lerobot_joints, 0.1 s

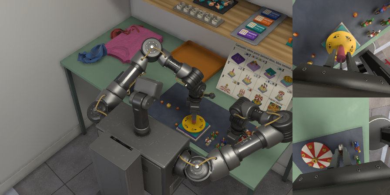R joints 109 33 -117 119 -68 6 87, 462 -238 56, 0 0 -100, -100 8 0, 11. L joints 117 -1 -115 100 -61 22 -50, 477 10 115, 0 0 -100, -87 -50 0, 32. Torso joints 626. Base. Camera -653 -635 1566, 53 46 -71, 61 -79 -5
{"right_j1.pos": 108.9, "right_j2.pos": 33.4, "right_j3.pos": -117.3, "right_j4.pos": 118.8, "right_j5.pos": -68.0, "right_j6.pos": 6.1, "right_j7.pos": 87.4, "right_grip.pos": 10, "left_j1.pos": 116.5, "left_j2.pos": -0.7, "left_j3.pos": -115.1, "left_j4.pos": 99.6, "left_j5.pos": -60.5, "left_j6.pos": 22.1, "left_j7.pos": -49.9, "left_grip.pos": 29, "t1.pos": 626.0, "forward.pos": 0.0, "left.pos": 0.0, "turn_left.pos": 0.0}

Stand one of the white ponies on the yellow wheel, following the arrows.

{"right_j1.pos": 108.8, "right_j2.pos": 33.4, "right_j3.pos": -117.3, "right_j4.pos": 118.8, "right_j5.pos": -68.0, "right_j6.pos": 6.1, "right_j7.pos": 87.4, "right_grip.pos": 6, "left_j1.pos": 114.6, "left_j2.pos": 0.2, "left_j3.pos": -112.2, "left_j4.pos": 99.3, "left_j5.pos": -64.2, "left_j6.pos": 20.7, "left_j7.pos": -20.0, "left_grip.pos": 29, "t1.pos": 626.1, "forward.pos": 0.0, "left.pos": 0.0, "turn_left.pos": 0.0}
